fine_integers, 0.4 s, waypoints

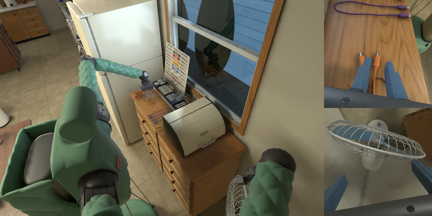R 622 -394 429, 0 0 -100, 0 100 0, 110. L 462 731 48, 0 -71 -71, -100 0 0, 24. Base. Camera 279 -584 1142, 15 72 -68, 95 -29 -9
62180,-39368,42853,11,-31393,-6,11000,46167,73119,4804,17600,-17662,7312,2414,0,0,0

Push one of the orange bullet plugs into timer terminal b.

62144,-39377,42870,11,-31396,-7,11000,46151,71539,1604,17696,-17547,7343,1814,1,-1,-1
